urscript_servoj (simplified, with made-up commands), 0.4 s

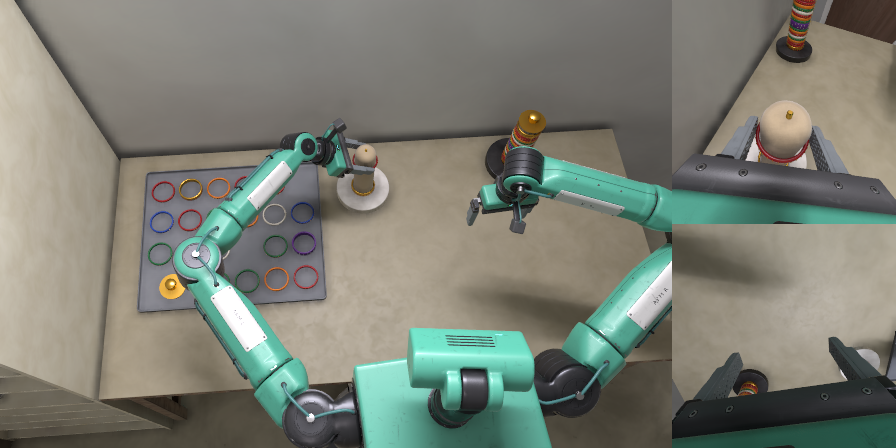R joints 121 52 -94 119 -63 98 -111, 451 -218 1071, 0 0 -100, 0 100 0, 110. L joints 92 32 -96 77 137 -48 121, 717 32 943, 8 -81 -58, -100 -10 -1, 65. Torso joints 526. Base. Camera -56 220 2281, 41 -6 -91, -15 -99 0
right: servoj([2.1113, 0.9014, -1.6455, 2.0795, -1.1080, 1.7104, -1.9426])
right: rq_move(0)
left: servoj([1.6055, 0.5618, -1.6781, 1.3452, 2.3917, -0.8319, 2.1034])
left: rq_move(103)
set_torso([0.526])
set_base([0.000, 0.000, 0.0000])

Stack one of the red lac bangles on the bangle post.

right: servoj([2.1130, 0.9007, -1.6444, 2.0779, -1.1059, 1.7123, -1.9430])
left: servoj([1.4695, 0.5454, -1.6693, 1.3078, 2.3634, -0.7775, 2.0069])
left: rq_move(124)
set_torso([0.525])
set_base([0.000, 0.000, -0.0004])
